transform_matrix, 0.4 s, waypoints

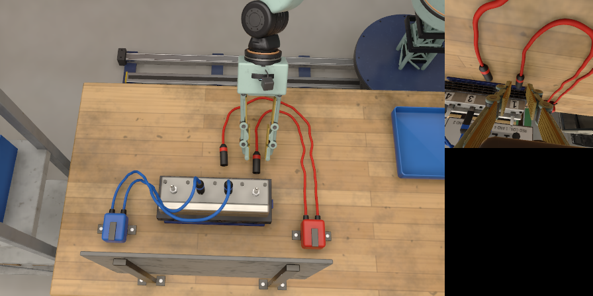R 714 -733 52, 70 -1 -71, 1 100 0, 40. Camera 1145 -806 1184, -36 -2 -93, -3 100 -1
matrix: -0.710 0.010 0.704 0.714 0.009 1.000 -0.005 -0.733 -0.704 0.003 -0.710 0.052; gripper: 0.040

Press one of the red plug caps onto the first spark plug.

matrix: -0.707 0.013 0.707 0.724 0.009 1.000 -0.010 -0.734 -0.707 0.000 -0.707 0.029
